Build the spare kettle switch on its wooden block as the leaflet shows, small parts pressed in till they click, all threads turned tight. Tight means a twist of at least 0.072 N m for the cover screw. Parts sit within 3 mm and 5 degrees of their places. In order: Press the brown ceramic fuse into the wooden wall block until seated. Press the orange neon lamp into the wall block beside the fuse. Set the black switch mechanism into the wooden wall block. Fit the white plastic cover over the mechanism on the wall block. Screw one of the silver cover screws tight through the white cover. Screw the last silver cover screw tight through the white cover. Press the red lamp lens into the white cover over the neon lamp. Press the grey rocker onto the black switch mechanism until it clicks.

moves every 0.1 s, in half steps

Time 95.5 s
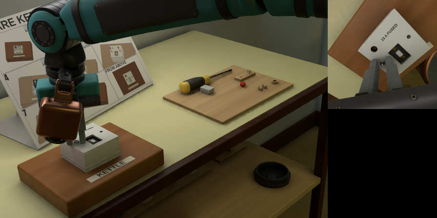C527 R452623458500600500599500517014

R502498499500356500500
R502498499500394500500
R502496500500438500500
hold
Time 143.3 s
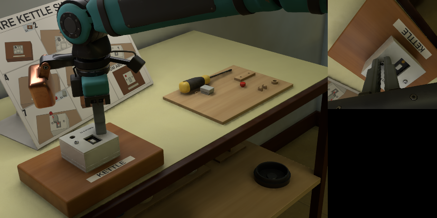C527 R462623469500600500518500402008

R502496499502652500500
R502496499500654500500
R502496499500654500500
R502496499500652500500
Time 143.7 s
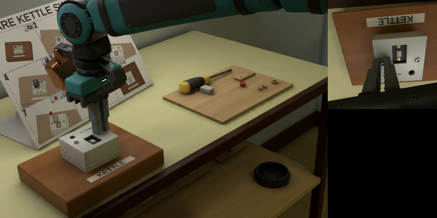C527 R462623469500600500431500428008

R502496499500652500500
R502496499500652500500
R502496499500652500500
R502496499500652498500
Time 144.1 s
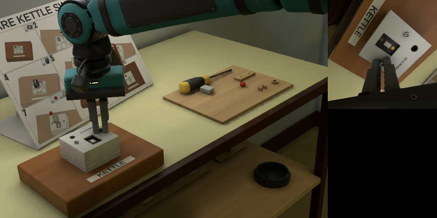C527 R462623469500600500400500503008

R502496499500652498500
R502496499500652500500
R502496499500652500500
R502496499500652500500
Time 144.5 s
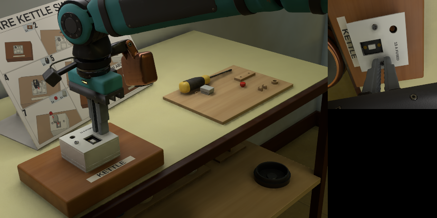C527 R462623469500600500435500576008

R502496500500652500500
R502496500500652500500
R502496500498646500500
R502496500500606500500
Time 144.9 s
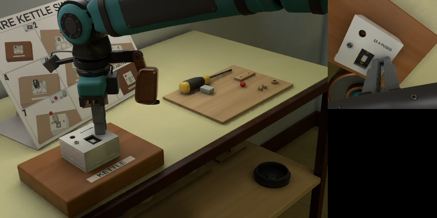C527 R462623469500600500512500599008

R502496499500562500500
hold
hold
hold
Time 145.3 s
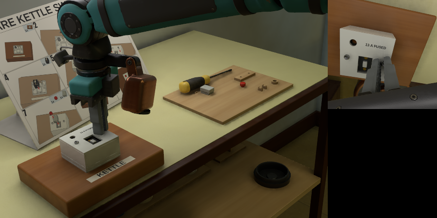C527 R462623469500600500538500593008

hold
R502496500500454500510
R502496500500406500506
R502496500500368500500
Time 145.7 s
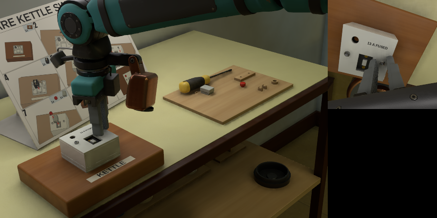C527 R462623469500600500528500596017

R502498499500354500500
R500498498500350500500
R502498499500348500500
R502498499500348500500
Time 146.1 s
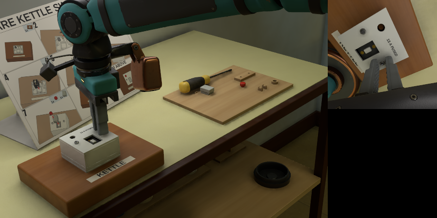C527 R462623469500600500452500588014

R502498500500348500500
R502498500500348500500
R502498500500348500500
R502498499500348500500
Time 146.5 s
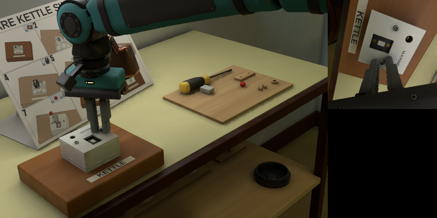C527 R462623469501600500401501513014

R502496499500348502500
R500496498500348502500
R502496499500348502500
R502498499500348500500
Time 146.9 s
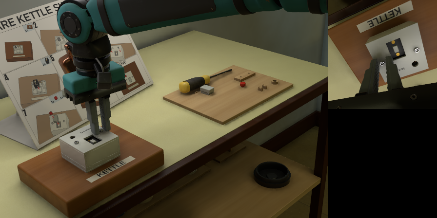C527 R462623469500600500424500435014

R502498500500348500500
R502498500500348500500
R502498500500348500500
R502498499500346502500
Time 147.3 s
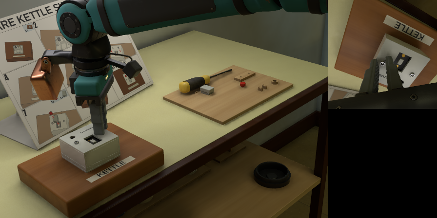C527 R462623469501600500497500400014

R502498499500346500500
R502498499498348500500
R500498500498348500500
R500498500498348500500
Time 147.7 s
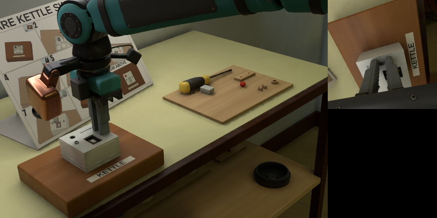C527 R463623469500600501565500424014

R502498500500348500500
R502498499500348500500
R502496499500348500500
R502496499500348500500
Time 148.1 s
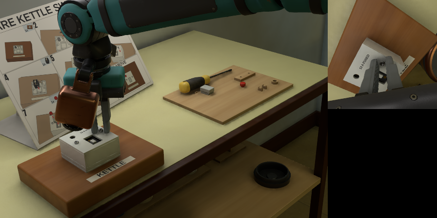C527 R462623469500600500600500507014

R502498500500356500500
R502498500500394500500
hold
hold
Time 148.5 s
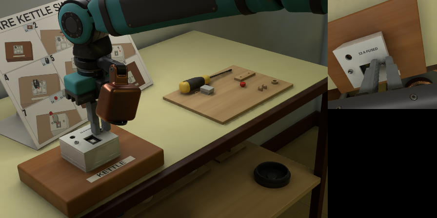C527 R462623469500600500575500566014

R500498498500492500500
hold
hold
hold
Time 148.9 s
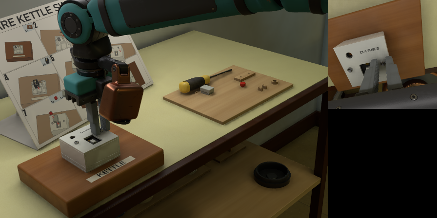C527 R462623469500600500573500569014

R502496500500546500486
R502496500500594500500
R502498500500632500500
R502498500500646500500
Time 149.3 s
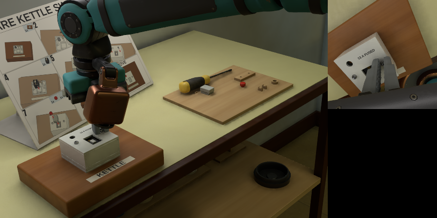C527 R462623469500600500593500537008

R502498499500650500500
R502498499500652500500
R502496499500652500500
R502496499502652500500
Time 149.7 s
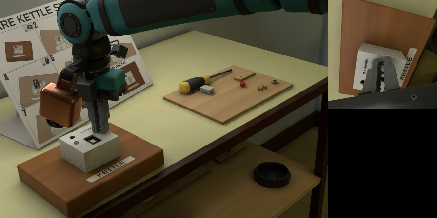C527 R462623469500600500590500457008

R502496500502652500500
R502496500502652500500
R502496500502652500500
R502496500502652500500
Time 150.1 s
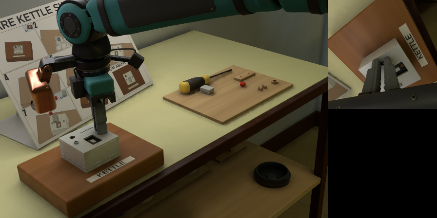C527 R462623469501600500528500404008

R502496500502652500500
R502496500502652500500
R502496500502652500500
R502496500502652500500
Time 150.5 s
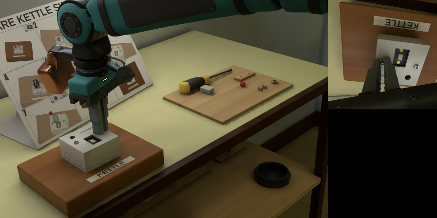C527 R462623469500600500448500415008

R502496500502654500500
R502496500502654500500
R502496500500652500500
R502496500500652498500
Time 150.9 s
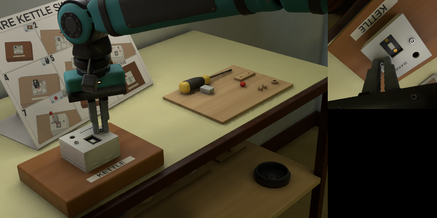C527 R462623468500600500402500482008

R502496500500652498500
R502496500500652498500
R502496500500652498500
R502496500500652500500
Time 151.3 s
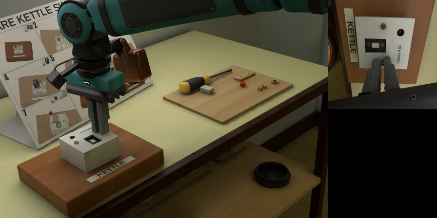C527 R462623469500600500421500561008

R502496500500652500500
R502496500500652500500
R502496500500652500500
R502496499500644500500
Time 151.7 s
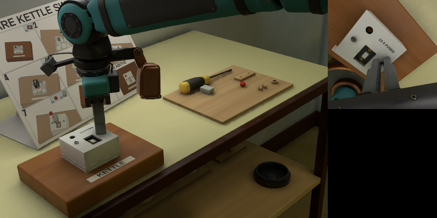C527 R462623469500600500492500600008

R502496499500606500500
R502496499500562500500
hold
hold
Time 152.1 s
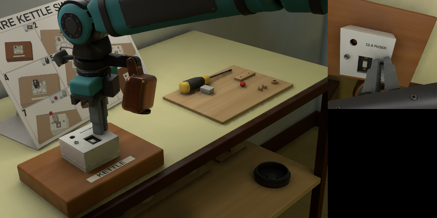C527 R462623469500600500537500593008

hold
hold
R502496499500454500510
R502496499500406498506
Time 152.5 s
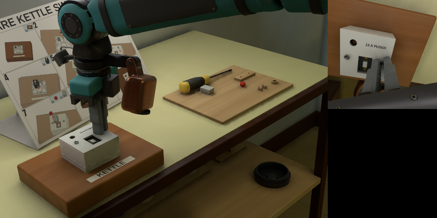C527 R462623469499600500534500594014

R502496499500368498500
R502498500500354500500
R502498500500350500500
R502498500500348500500
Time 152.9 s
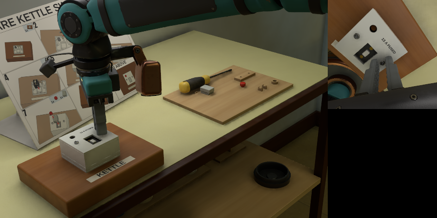C527 R462623469500600500471500596014

R502498499500348500500
R502498499500348500500
R502498499500348500500
R502498500500348500500
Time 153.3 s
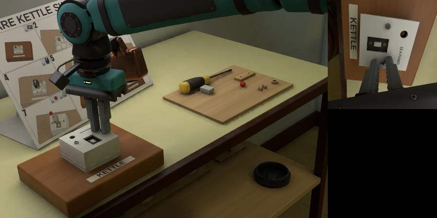C527 R462623469500600500406500533014

R502498500500348500500
R502498500500348500500
R502496499500348502500
R502496499500348502500
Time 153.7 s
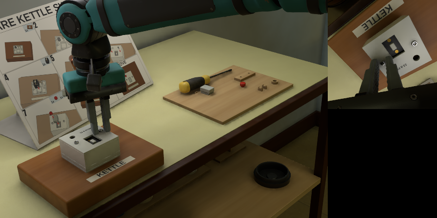C527 R462623469501600500412501452014

R502496499500348502500
R502498499500348500500
R502498500500346500500
R500498500500346500500
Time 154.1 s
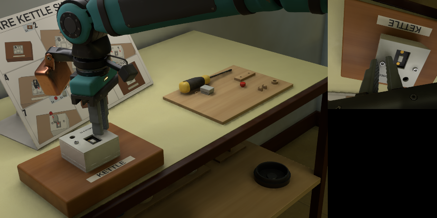C527 R463623469501600500476501403014

R500498500498348500500
R502498499498348500500
R502498499498348500500
R502498499500348502500
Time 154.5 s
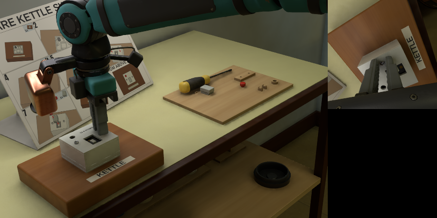C527 R462623469501600500557500418014

R502498500500348502500
R502498500500348500500
R502498500500348500500
R502498499500348500500
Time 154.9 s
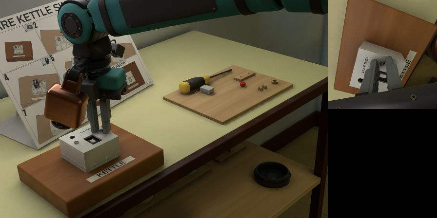C527 R462623469500600501599500487014

R502498499498348500500
R502496499500356500500
R500496500500394498500
hold
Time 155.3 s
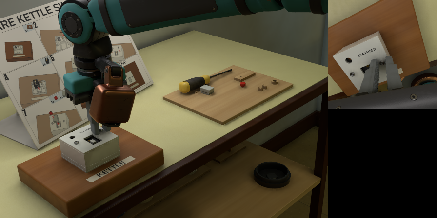C527 R463623469499600500584500554014

R500498500500474500500
R502498499500492500500
R502498499
hold
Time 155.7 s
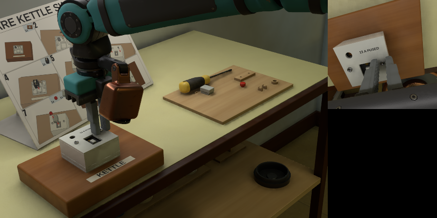C527 R462623469500600500573500569014

R502498500500508500486
R502498500500546500500
R502498500500592500500
R502498499500628500500
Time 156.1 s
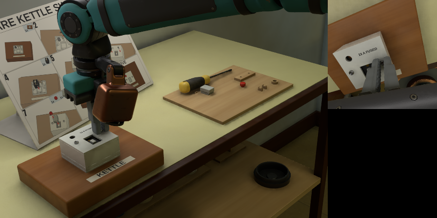C527 R462623469500600500585500553008

R502498499500644500500
R502498499500650500500
R502498499500652500500
R502498500500652500500
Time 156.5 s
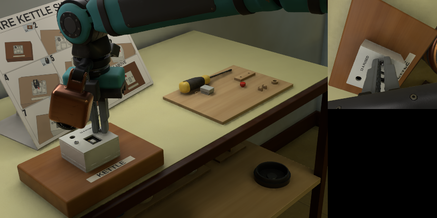C527 R462623469500600500597500476008

R502498500502652500500
R502498500502652500500
R502498500502652500500
R502498499502652500500
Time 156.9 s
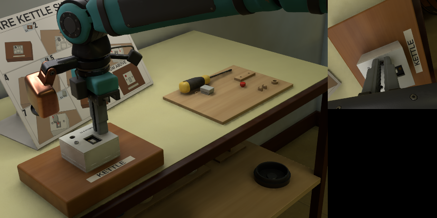C527 R462623469500600500548500412008

R502498499502652500500
R502498499502652500500
R502498499502652500500
R502498499500652500500
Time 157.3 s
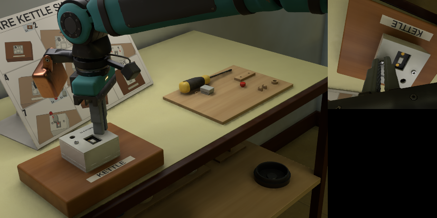C527 R462623469500600500467500406008

R502498499500652500500
R502498499500654500500
R502498499500654500500
R502498499500652498500
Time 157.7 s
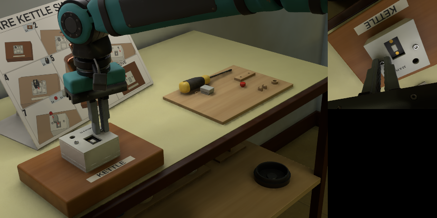C527 R462623469500600500408500462008

R502496499500652498500
R502496499500652498500
R502496499500652500500
R502496499500652500500
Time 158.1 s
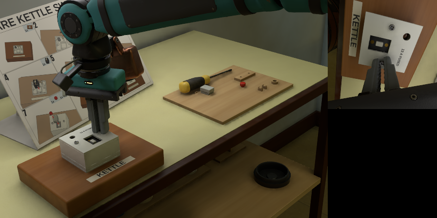C527 R462623469500600500410500543008

R502496499500652500500
R502496499500652500500
R502496500498652500500
R502496500498652500500
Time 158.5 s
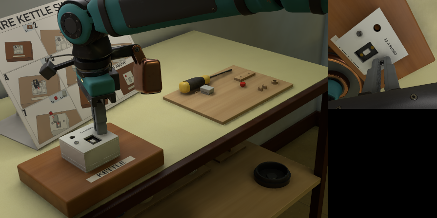C527 R462623469500600501471499596008

R502496500498646500500
R502496499500606500500
R502496499500562500500
hold
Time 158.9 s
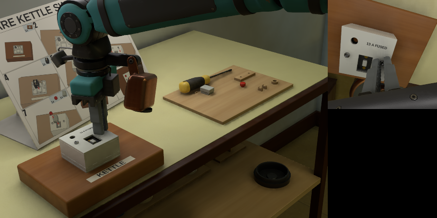C527 R462623469500600500535500594008

hold
hold
hold
R502496500500456500510
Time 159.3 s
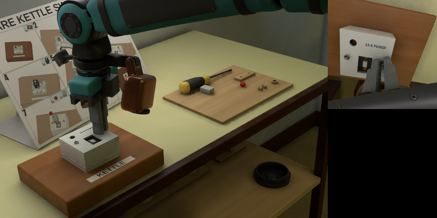C527 R462623469500600500538500592008

R502496500500412500506
R502498500500378500500
R502498499500364500500
R502498499500360500500
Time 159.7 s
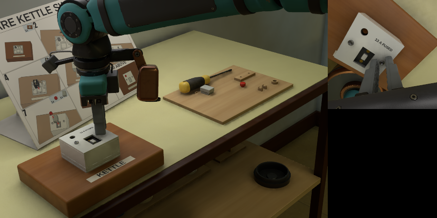C527 R462623469500600500494500600014

R502498499500358500500
R500498498500358500500
R500498500500358500500
R502498499500358500500
